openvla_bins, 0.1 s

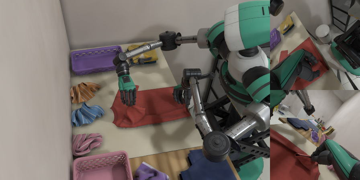R -11 61 1258, 12 91 39, 26 35 -90, 0, tips 13 41 126, 21 47 124, 3 52 126, -13 47 122, -27 49 109. L 252 65 1291, 6 91 41, 18 40 -90, 25, tips 15 -27 124, 21 -67 125, 4 -67 125, -13 -67 121, -28 -69 109. Base. Camera 1772, 0 -72 -69

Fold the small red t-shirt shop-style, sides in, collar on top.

127 128 136 122 129 127 0 128 128 128 128 128 128 128 128 128 128 128 128 128 128 128 128 128 128 128 128 128 65 128 128 128 128 128 128 128 128 128 128 128 128 128 128 128 128 128 128
